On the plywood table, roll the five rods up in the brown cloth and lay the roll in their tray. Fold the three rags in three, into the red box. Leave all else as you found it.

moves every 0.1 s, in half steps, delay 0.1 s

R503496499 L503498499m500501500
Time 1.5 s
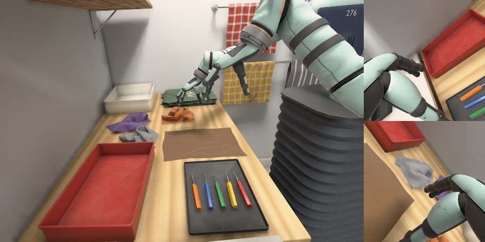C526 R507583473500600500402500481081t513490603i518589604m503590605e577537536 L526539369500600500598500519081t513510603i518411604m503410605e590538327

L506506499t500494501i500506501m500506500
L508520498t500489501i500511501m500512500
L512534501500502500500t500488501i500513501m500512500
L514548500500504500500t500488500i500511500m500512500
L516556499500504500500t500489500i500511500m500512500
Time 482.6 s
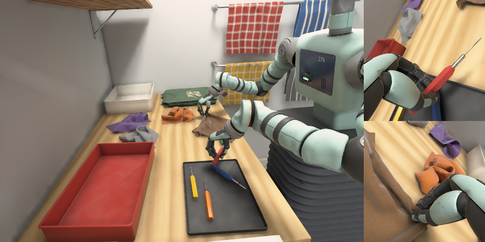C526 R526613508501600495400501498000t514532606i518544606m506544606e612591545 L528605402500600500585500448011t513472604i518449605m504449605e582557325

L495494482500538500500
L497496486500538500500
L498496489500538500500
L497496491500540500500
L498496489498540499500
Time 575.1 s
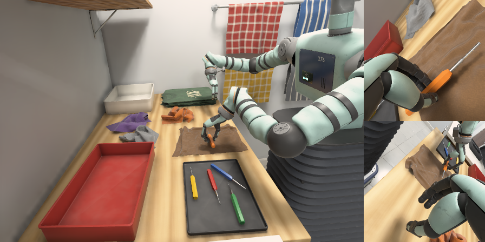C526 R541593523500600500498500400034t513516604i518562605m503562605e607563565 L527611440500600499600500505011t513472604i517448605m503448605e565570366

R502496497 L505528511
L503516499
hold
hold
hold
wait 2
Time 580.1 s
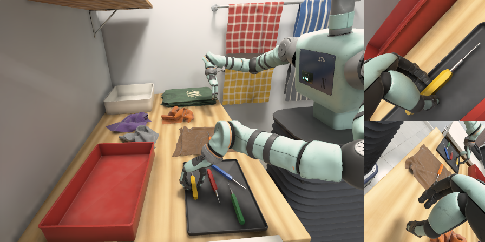C526 R541593523500600500498500400034t513516604i518562605m503562605e607563565 L506615378500600500600500506016t513475605i518446605m503446606e582561327

Lt500497500i500505500m500506500
Lt500496499i500502499m500502499
Lt501490497i500505498m501502498
Lt501485495i499507497m501503497
Lm500504498
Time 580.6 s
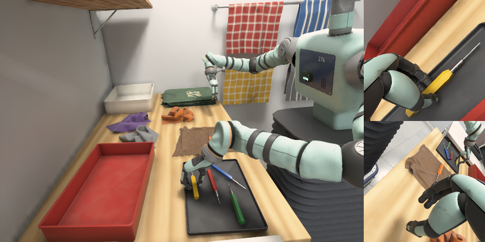C526 R541593523500600500498500400034t513516604i518562605m503562605e607563565 L506615378500600500600500506012t513473605i518449605m503449606e582561327

Lt501486495i499509497m500506498
hold
hold
hold
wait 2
L503480499
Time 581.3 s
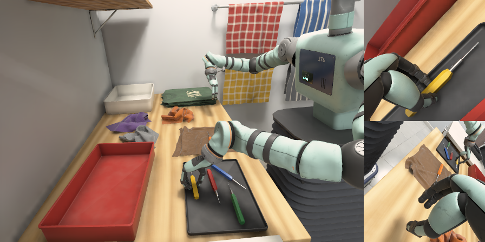C526 R541593523500600500498500400034t513516604i518562605m503562605e607563565 L506615378500600500600500506011t513472604i517449605m503449606e582561327

L503462502
L509456516
L517458531
L525472549
L531490560
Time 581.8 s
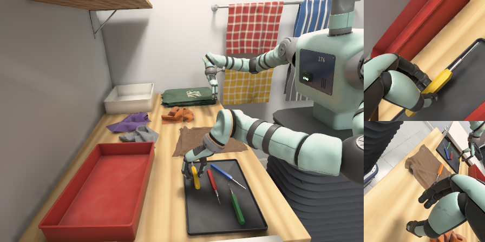C526 R541593523500600500498500400034t513516604i518562605m503562605e607563565 L507606382500600500600500506011t513472604i517449605m503449606e581558327

L534496563
L534496563
L534496563
L534496563e477510537
L534496563
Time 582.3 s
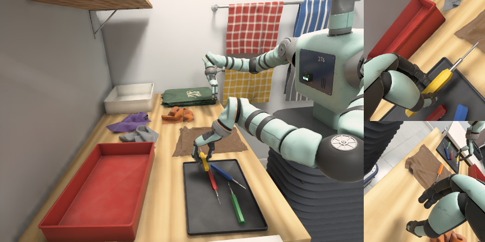C526 R541593523500600500498500400034t513516604i518562605m503562605e607563565 L516605400500600500600500506011t513472604i517449605m503449606e576562334

L534496563
L534496563
L534496563
L534496563
L534496563
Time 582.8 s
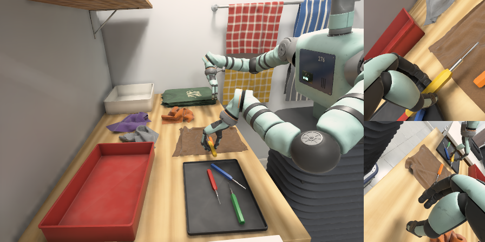C526 R541593523500600500498500400034t513516604i518562605m503562605e607563565 L525605418500600500600500506011t513472604i517449605m503449606e570566347

L534496563
L532498563
L527506563e488508560
L522514559
L514514546
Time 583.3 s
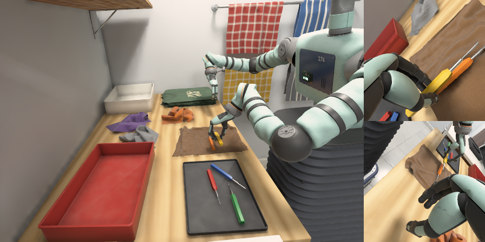C526 R541593523500600500498500400034t513516604i518562605m503562605e607563565 L534606436500600500600500506011t513472604i517449605m503449606e566570363

L508512530
L504506515
hold
hold
hold
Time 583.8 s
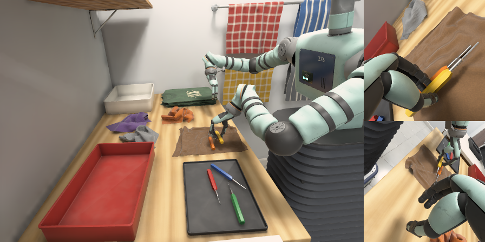C526 R541593523500600500498500400034t513516604i518562605m503562605e607563565 L535609444500600500600500506011t513472604i517449605m503449606e566572370

L502502497
L502506497
L502510497
L502514497500502500500t500487496
L502514497
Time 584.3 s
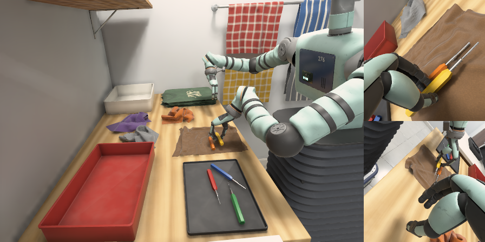C526 R541593523500600500498500400034t513516604i518562605m503562605e607563565 L535611443500600500600500505011t513472604i517449605m503449606e566573370

L504514498
L504512498
L503508499
L501502498
hold
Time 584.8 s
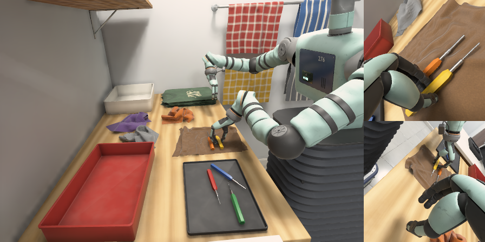C526 R541593523500600500498500400034t513516604i518562605m503562605e607563565 L536615443500600500600500505011t513473604i517449605m503449606e567574370

hold
hold
L503496499502500501500
hold
L503498499
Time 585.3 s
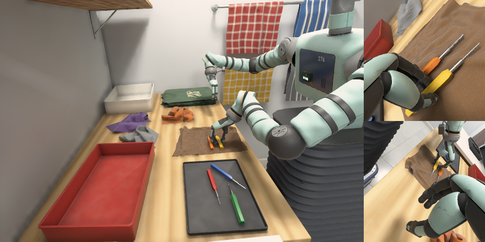C526 R541593523500600500498500400034t513516604i518562605m503562605e607563565 L536615443500600500600500505011t513473604i517449605m503449606e568574369

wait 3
Lt500493498i500504499m500503499
Lt500501500i500501500m500501500
Li500499500m500499500
Lt500501500i500498500m500498500
Lt500501500i500497500m500497500
Lt500502500
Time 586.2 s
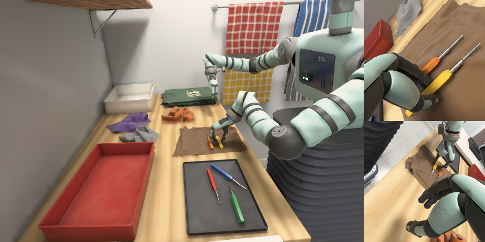C526 R541593523500600500498500400034t513516604i518562605m503562605e607563565 L536616443500600500600500505015t513475605i517447605m503447606e568574369

hold
Lm500498500
hold
hold
hold
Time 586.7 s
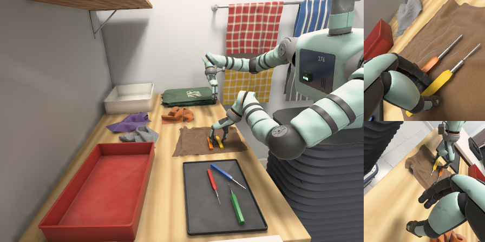C526 R541593523500600500498500400034t513516604i518562605m503562605e607563565 L536615443500600500600500505019t512476605i517445606m503444606e568574369

hold
hold
L502478497t500501500i500499500
L502462494
L502458477m500500499
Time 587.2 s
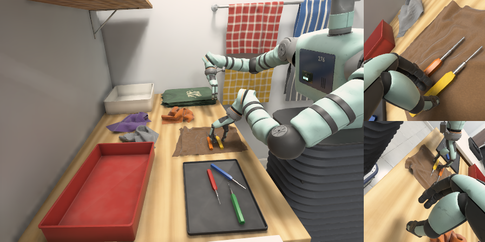C526 R541593523500600500498500400034t513516604i518562605m503562605e607563565 L536613443500600501600500505020t512477605i517445606m503444606e567574369

L502462455e496482461
L502476438e503484443
L501490428e511488435
L502496423
L502496423
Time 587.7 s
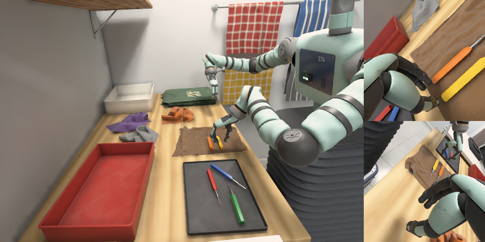C526 R541593523500600500498500400034t513516604i518562605m503562605e607563565 L536607428500600501600500505020t512477605i517444606m503444605e568570357

L502496423
L501496425
L501496425
L502496423
L504498425
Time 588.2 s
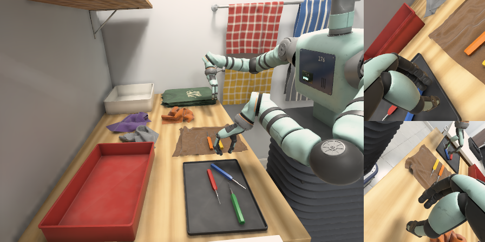C526 R541593523500600500498500400034t513516604i518562605m503562605e607563565 L536606407500600501600500505020t512477605i517444606m503444605e576566337

L501496425
L502496423e540462442
L502496423
L501496425
L502496423
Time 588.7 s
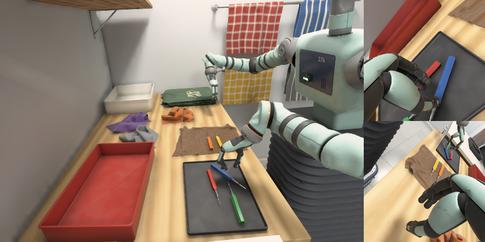C526 R541593523500600500498500400034t513516604i518562605m503562605e607563565 L536606386500600501600500505020t512477605i517444606m503444605e589557320

L502496423
L501496425
L501498425
L500502427
L495520433
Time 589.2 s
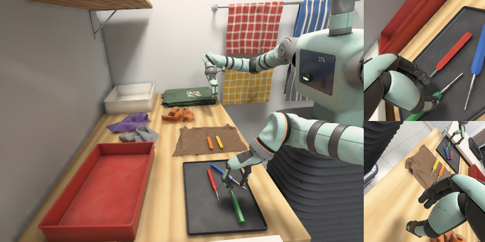C526 R541593522500600500498500400034t513516604i518562605m503562605e607563565 L535606365500600500600500505020t512477605i517444606m503444605e603546309

L490536447
L493538471
L500532490
L503516499
hold
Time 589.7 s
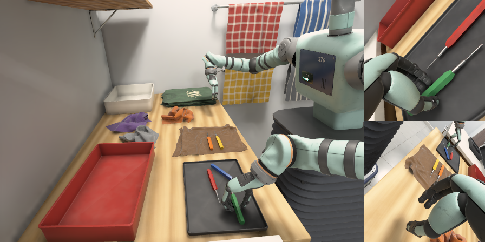C526 R541593522500600500498500400034t513516604i518562605m503562605e607563565 L534615356500600501600500505020t512477605i517444606m503444605e608546307

L502498501
hold
Lt500497500i500504500m500502500
Lt500495500i500506500m500504500
L503496499500502500500t500495500i500506500m500504500
Lt500495500i500506500m500505500
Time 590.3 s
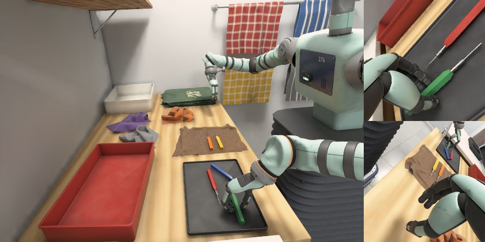C526 R541593522500600500498500400034t513516604i518562605m503562605e607563565 L534615356500600500600500505016t512475605i517447606m503446605e608547307

Lt500500499i500501499m500505500
Lt501496499i500504499m501500500
Lt501490497i500507498m500500499
Lt501484496i500510497m500502499
Lt501484495m500504498
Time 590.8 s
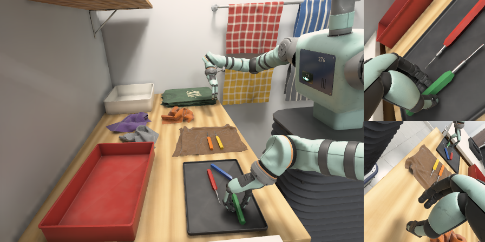C526 R541593522500600500498500400034t513516604i518562605m503562605e607563565 L534615356500600500600500504013t513474605i518450606m504448605e608546307

Lt502485495i499511496m500505498
hold
hold
hold
hold
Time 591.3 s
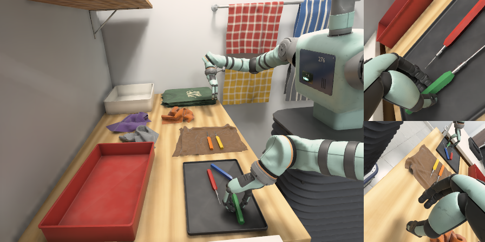C526 R541593522500600500498500400034t513516604i518562605m503562605e607563565 L534615356500600500600500504011t512473604i518450606m503448605e608546307

L500480500
L499464504
L504458519498498499500
L505458538
L506472555
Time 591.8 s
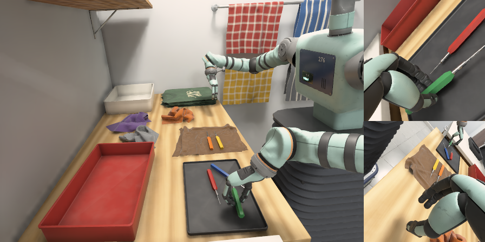C526 R541593522500600500498500400034t513516604i518562605m503562605e607563565 L534609358500600500600500504011t512473604i518450606m503448605e607544307

L508490566e459526520
L510496570
L509496572
L509498572
L510496573
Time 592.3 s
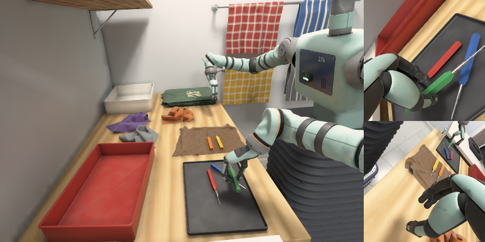C526 R541593522500600500498500400034t513516604i518562605m503562605e607563565 L536606376500600500600500505011t512473604i518450606m503448605e597551313

L512496571
L510496570
L510496570
L510498570
L510496570
